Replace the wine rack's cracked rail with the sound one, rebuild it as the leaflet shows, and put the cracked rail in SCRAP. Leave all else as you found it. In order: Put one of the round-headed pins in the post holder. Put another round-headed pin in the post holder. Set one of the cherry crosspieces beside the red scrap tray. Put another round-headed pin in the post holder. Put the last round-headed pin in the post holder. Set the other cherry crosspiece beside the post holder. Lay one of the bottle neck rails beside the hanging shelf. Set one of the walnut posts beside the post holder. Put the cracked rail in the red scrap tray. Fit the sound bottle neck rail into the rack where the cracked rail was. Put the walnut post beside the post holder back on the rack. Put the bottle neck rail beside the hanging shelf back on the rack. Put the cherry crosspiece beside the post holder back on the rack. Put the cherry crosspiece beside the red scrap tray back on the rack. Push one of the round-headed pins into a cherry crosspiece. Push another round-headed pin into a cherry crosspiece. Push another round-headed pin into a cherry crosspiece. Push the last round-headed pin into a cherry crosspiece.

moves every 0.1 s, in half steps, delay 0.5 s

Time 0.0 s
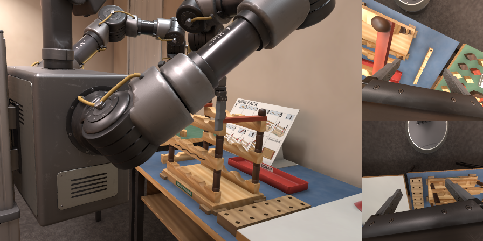C511 R514533434500600500436500577110e548461381 L493532553500600500436500577110e435462527

hold
R500494500 L500494500
R500482500e500482500 L500482500e500482500
R498466499e500464500 L500464500e500464500
R498452499e500454500 L498450499e501454498
R498450499e496454498 L498448499e503456495
R500452500e498456499 L500454500e502456496
R502456501e500458500 L500458500e500458500
R502462501e502460501 L500462500e499460502
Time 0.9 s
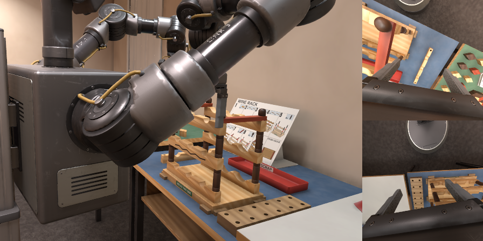C511 R514530435500600500436500577110e548460381 L493529553500600500436500577110e435461527

R500472500e505464503 L500470500e497464507
hold
hold
R500500500
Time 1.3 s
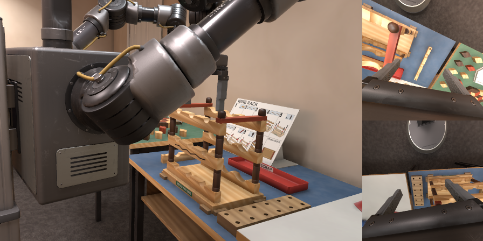C511 R514520434500600500436500577110e547450381 L493519553500600500436500577110e435451526

hold
hold
B500500501
B500500507
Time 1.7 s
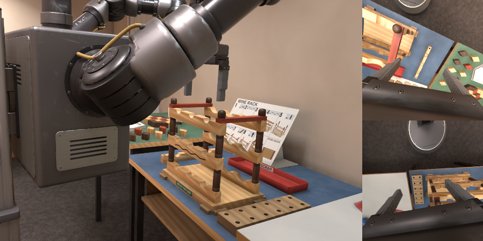C511 R514515434500600500436500577110e548443381 L493514553500600500436500577110e435444527

B500500517
B500500529
L496500503 B500500540
L495500502 B500500550
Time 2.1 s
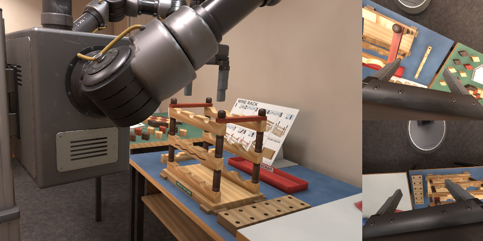C511 R514515434500600500436500577110e548443381 L493514553500600500436500577110e435444527

R496500503 L495500502 B500500559
B500500565
B500500572
B500500575
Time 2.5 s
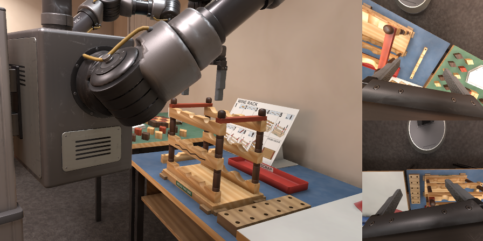C511 R512515440500600500432500573110e549443387 L484514557500600500432500573110e429444528

B500500577
R500498500 L498498499 B500500578
B500500576
B500500572
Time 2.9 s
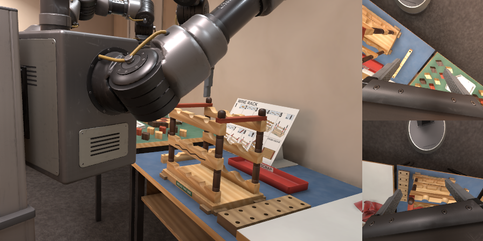C511 R504515456500600500419500559110e550443410 L454514566500600500419500559110e407444527

B500500567
B500500561
L503500499 B500500553
B500500545
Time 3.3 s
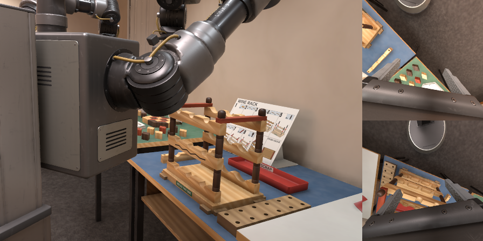C511 R490515474500600500408500538110e545443439 L415514569500600500408500539110e379444520

L503500499 B500500534
R503500499 B500500523
R504500497 L504498500 B500500510
L506498501 B503500507
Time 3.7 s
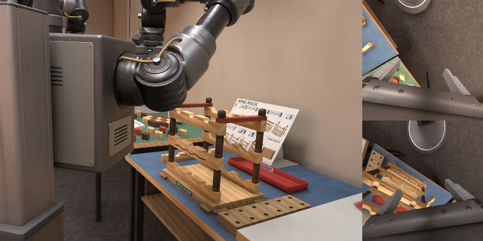C511 R475515486500600500402500520110e536443464 L383514565500600500402500520110e356444509

B510500514
B520501528
L493506506 B528501541
B536502551
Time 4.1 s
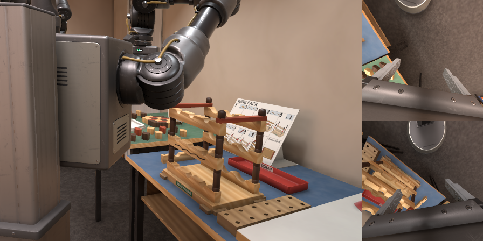C511 R467515491500600500401500510110e528443476 L369514560500600500401500510110e345444501

B543502560
R499500502 L498498499 B548503568
B549503572
L496500498 B552504575
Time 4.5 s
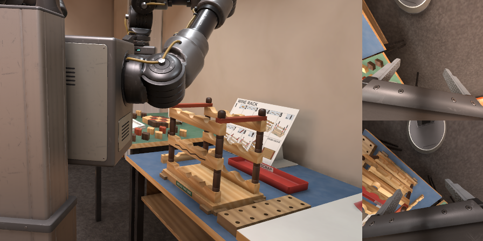C511 R463515498499600501400499504110e525443485 L361513562500600500400500504110e342444502

B551503572
B549503570
B544503565
B538502556
